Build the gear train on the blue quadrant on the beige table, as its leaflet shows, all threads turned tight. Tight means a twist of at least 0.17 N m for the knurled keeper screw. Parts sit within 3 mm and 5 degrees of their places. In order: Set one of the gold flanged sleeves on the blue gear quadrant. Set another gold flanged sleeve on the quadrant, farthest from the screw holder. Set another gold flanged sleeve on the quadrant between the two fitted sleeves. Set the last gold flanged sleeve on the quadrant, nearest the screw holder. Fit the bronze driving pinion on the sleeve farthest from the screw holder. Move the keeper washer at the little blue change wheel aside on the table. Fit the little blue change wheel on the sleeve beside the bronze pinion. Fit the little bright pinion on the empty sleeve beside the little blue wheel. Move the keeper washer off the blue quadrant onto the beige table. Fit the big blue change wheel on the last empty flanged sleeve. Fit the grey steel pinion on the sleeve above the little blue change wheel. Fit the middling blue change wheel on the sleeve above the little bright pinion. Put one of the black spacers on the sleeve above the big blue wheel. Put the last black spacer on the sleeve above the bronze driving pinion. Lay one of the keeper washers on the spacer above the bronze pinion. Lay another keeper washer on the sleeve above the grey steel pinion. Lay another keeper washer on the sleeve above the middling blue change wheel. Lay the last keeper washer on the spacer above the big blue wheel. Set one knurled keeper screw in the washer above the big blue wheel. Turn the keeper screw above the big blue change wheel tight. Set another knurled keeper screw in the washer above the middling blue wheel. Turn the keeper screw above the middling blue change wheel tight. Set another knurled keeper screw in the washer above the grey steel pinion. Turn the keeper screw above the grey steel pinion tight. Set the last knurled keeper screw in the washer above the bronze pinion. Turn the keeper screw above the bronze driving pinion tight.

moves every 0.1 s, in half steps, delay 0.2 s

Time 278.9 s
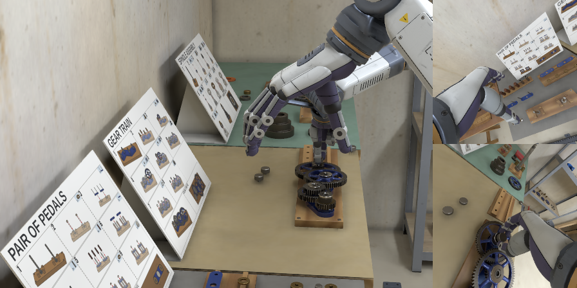C520 R560671676499600499528501596017t516530624i524563625m506562625r490543556l478542551e627599680 L525588467500600500599500487096t515512623i521394624m504394625r487393622l472396602e585588406

hold
Rt501505499i499495499m500498500
hold
Rt501503499i499497499m500499499
R500500500500496500500t500501500i500500499
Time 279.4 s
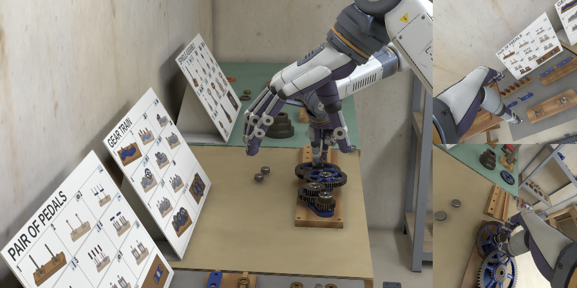C520 R560671676500600500536500593017t515530624i524563625m506562625r490543556l478542551e625600680 L525588468500600500599500487096t515512623i521394624m504394625r487393622l472396602e585588406

R499500498500472500500t500498500i500502500m500502500
R500500500500432500500t500496500i500504500m500504500
R500498500500400500500
R502498499500384500500e607478500
R502498499501380502500m500502500r500499504l500498503
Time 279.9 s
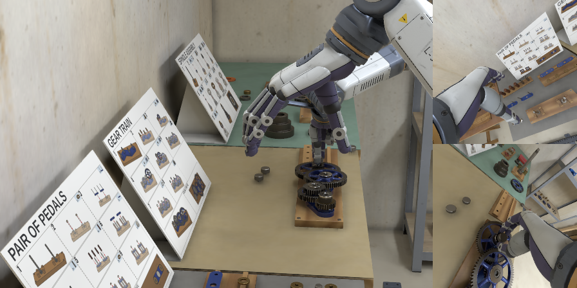C520 R559671676501600500508500600024t515527624i524566625m506566625r490543556l478542551e629599680 L525588467500600500599500487096t515512623i521394624m504394625r487393622l472396602e585588406

R502500499499378503500i500501500e613478488
R501498502498384501500r500497504l501498506 Le504496499
R502498499498398501500t500499500m500501500r500499505l500500504
R503498501501412502500r500499505l500500502
R500500500499422503500r500500504l500500502
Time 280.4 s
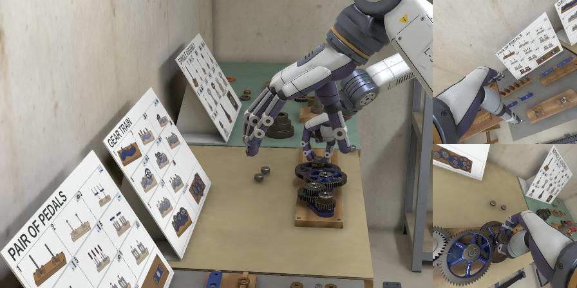C520 R559671676501600500421501562027t515526624i524568625m506568625r490540560l478540556e654594678 L525588467500600500599500487096t515512623i521394624m504394625r487393622l472396602e584588407

R499500503499430503500
R499500503498438501500e502496499
R501500502500440500500r500500501l501500501
R500498500500438500500
R500500500500434500500l500500501
